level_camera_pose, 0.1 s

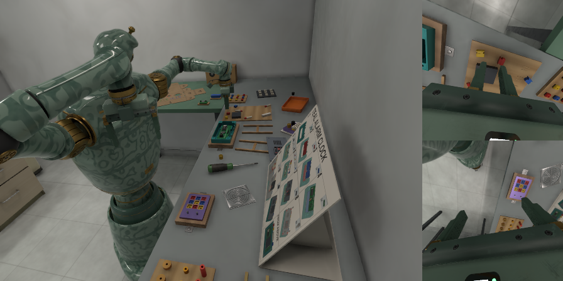R -254 322 593, -1 100 1, 98 1 19, 110. L 24 533 1244, 0 100 1, 10 -1 99, 26. Base. Camera 1404, -6 51 86, 99 12 0
R437581398499600501598501519110 L506633561500600501510499599026 B500500500

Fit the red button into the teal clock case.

L507637566500600501521499598026
